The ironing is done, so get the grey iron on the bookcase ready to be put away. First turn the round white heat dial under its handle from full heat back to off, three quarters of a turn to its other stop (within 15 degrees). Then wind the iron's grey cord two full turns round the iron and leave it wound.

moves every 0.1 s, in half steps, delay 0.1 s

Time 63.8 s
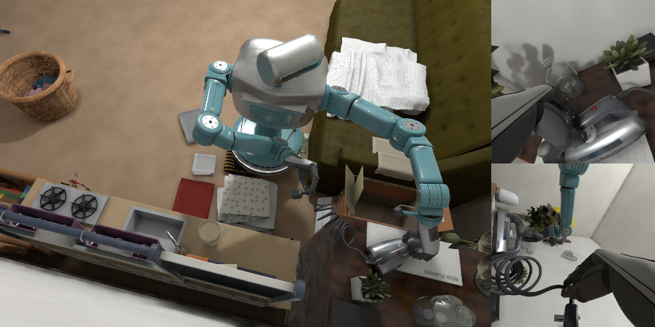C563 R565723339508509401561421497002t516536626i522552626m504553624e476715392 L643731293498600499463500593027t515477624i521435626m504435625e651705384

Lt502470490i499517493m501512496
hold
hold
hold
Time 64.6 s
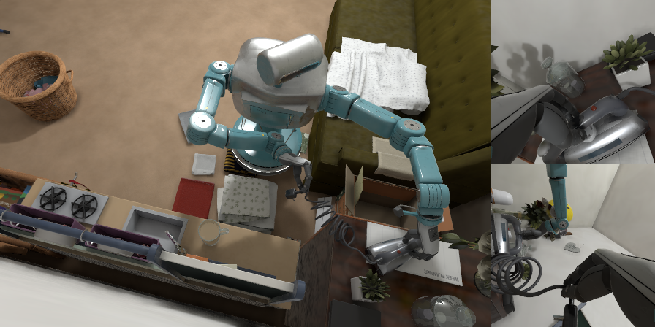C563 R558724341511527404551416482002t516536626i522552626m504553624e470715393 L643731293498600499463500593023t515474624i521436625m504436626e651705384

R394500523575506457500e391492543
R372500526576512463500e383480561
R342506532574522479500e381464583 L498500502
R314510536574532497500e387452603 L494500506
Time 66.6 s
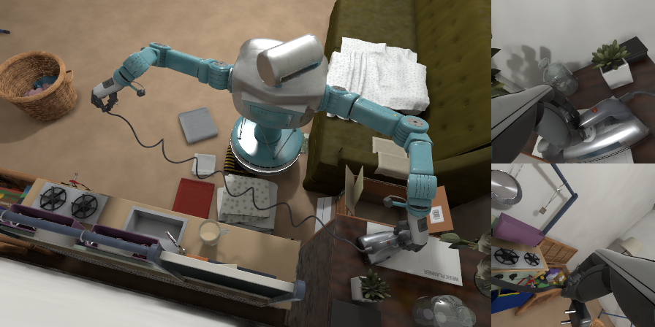C563 R373728429466593488413464468002t516536626i522551626m504554624e418732500 L636731300497600499464500593024t514474624i521437625m504435626e655706387

R382484679496546522500e545532559 L494500508498498502500
R384482681498546522500e537520544 L492500508t507472491
R390480681500542524500e530514532 L494500508
R398480679502538524500e524516522 L494500508
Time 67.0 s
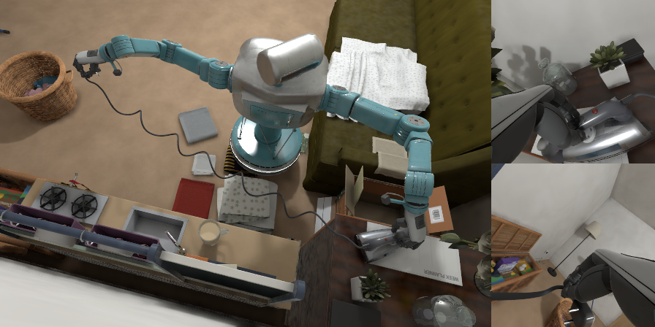C563 R347724468450587500413450499002t516535626i522551626m504554624e427739513 L635731301496600498464500593024t513475624i521437625m504435626e656706389

R412480671502532524500 L492500510t508471490i499515495
R426480655504528524500 L492500510
R438484633506524522500 L492500508
R447486611504520518500 L494500508
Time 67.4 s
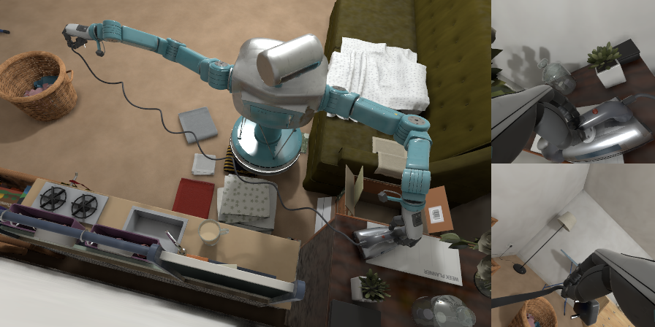C563 R328720503438578514424437516002t516535626i522551626m504554624e431740517 L633731303496600498464500593024t513475624i521437625m504435626e657706389

R457488588502516514500 L496500506t509471490
R467492566502512512500
R494512510502502506500 L502500500500490502500
R527536442500492500500e518536510 L502498500498480506500
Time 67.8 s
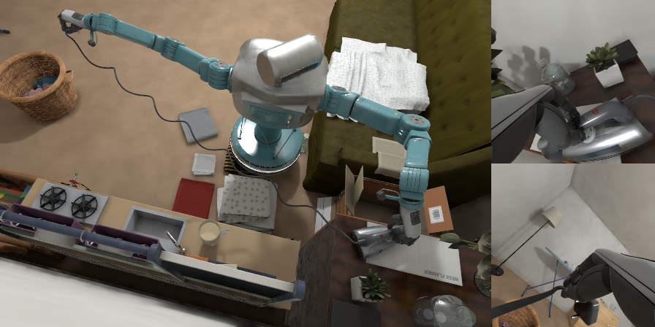C563 R320718520434572522432430522002t516535626i522551626m504554624e430738516 L632731304496600498464500593024t513475624i521437625m504435626e657706390

R562540371496482486500e518536508 L502498500496466508500t511471490
R584530315492472472500e500510498 L502500502494454510500
R600522289494466466500e482490486 L502500502492448510500
R609518287496462464500e468482472 L502498502492448510500
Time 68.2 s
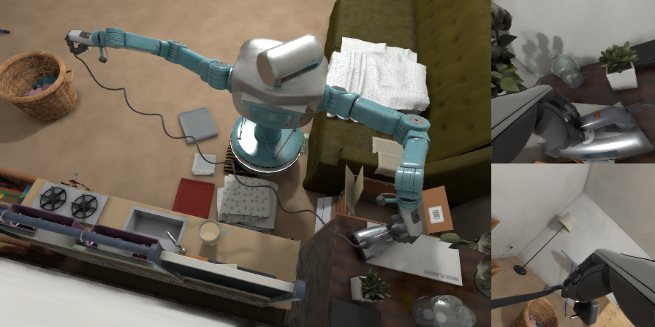C563 R334725490440580510421440513002t516535626i522551626m504554624e432743517 L632731304491599493441500581024t511475624i521439625m505434626e657706389

R616518293498458464500e460480462 L500500500492446510500t514470490i499513495
R624516299500454466500e455474451 L500500502492446508500
R630516306504452470500e451466441 L500498502492446506500
R632514308504450476500e449460429 L500498502492446504500e472494476
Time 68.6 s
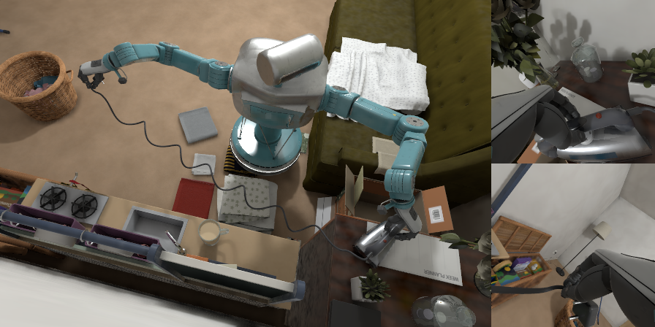C563 R359729447460591494410459486002t516535626i522551626m504554624e425739510 L632731305489598483416500554024t512475624i521439625m505434626e654704387

R632514308506446480500e451456419 L498500500492446504500
R634514312506442484500e453450407 L498500502494446504500t513469489e464482478
R648514330506442486500e463450406 L498500502494446502500e458470480
R666514354506444488500 L498500502494446500500e452468477
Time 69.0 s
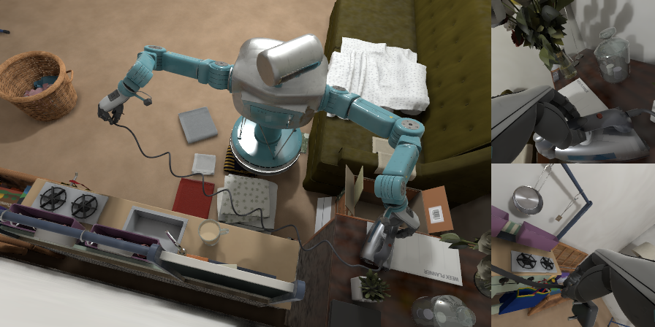C563 R388732407475596486418471450002t516535626i522551626m504554624e414729493 L632730304495597475402500518024t513475625i521438625m505434626e648702382

R678514372508442490500 L498498500496446500500e446468479
R679514382508442492500 L498498500498448500500
R657512408504450494500 L498498500498454500500
R623510439502462496500 L498500500500464500500
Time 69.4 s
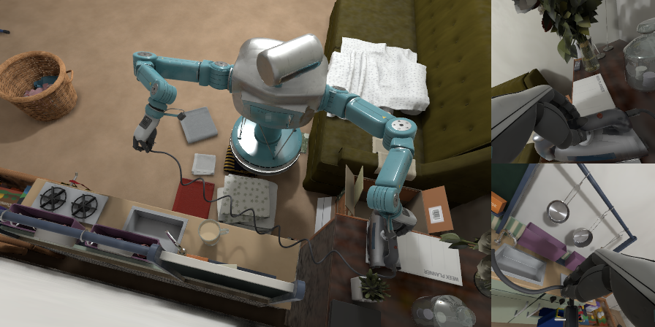C563 R425734380487598483443479421002t516536626i522551626m504554624e410719471 L632730304506596473402500481024t514476625i521438625m505434626e637696378

R576506469500476498500 L500500500500478500500t514469489m499515494
R534502488
R508500500500496500500
hold
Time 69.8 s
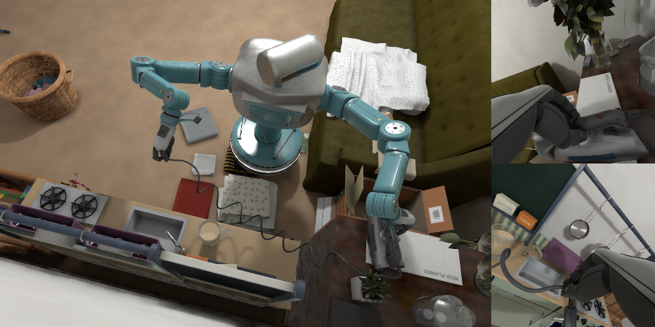C563 R438735374490598482454479414002t516536626i522551626m504553624e411715460 L632730304509596474405500469024t514476625i521439625m503434626e632696375

hold
hold
Lt512469489m501513494
Lt508478494i499509497m501509496
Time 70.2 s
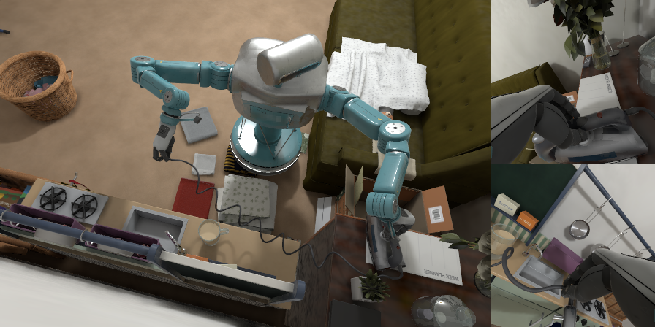C563 R438735375490598482455479413002t516536626i522551626m504553624e411715460 L632730304509596474405500469024t516476625i521438625m503435626e632696375

Lt502493499i500503499m500503499
R500500500 Lt500501500i500499500m500499500
Lt500501500i500499500m500498500
L500500500t501501500i500498500m500498500
